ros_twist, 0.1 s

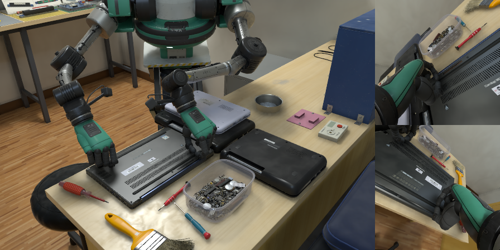R 660 -226 13, 1 1 -100, 77 64 1, 0, tips 18 35 106, 20 53 106, 6 46 62, -10 43 56, -22 42 51. L 637 28 13, 0 0 -100, -78 -63 0, 0, tips 18 -35 105, 21 -53 107, 6 -45 62, -10 -43 56, -22 -42 51. Base. Camera 1417 -45 584, -86 5 -51, 7 100 -2

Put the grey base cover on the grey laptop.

right_twist: {linear: {x: 0.000, y: 0.000, z: 0.000}, angular: {x: 0.00, y: 0.00, z: 0.00}}
right_gripper: {position: 0.002}
right_thumb: {thumb_x: 0.001, thumb_y: -0.012, thumb_z: 0.005}
right_index: {index_x: 0.000, index_y: 0.010, index_z: -0.001}
right_middle: {middle_x: 0.000, middle_y: 0.000, middle_z: 0.000}
right_ring: {ring_x: 0.000, ring_y: 0.000, ring_z: 0.000}
right_little: {little_x: 0.000, little_y: 0.000, little_z: 0.000}
left_twist: {linear: {x: 0.000, y: 0.000, z: 0.000}, angular: {x: 0.00, y: 0.00, z: 0.00}}
left_gripper: {position: 0.001}
left_thumb: {thumb_x: 0.001, thumb_y: 0.018, thumb_z: 0.006}
left_index: {index_x: 0.000, index_y: -0.012, index_z: 0.003}
left_middle: {middle_x: 0.000, middle_y: 0.000, middle_z: 0.000}
left_ring: {ring_x: 0.000, ring_y: 0.000, ring_z: 0.000}
left_little: {little_x: 0.000, little_y: 0.000, little_z: 0.000}
cmd_vel: {linear: {x: 0.000, y: 0.000}, angular: {z: 0.00}}
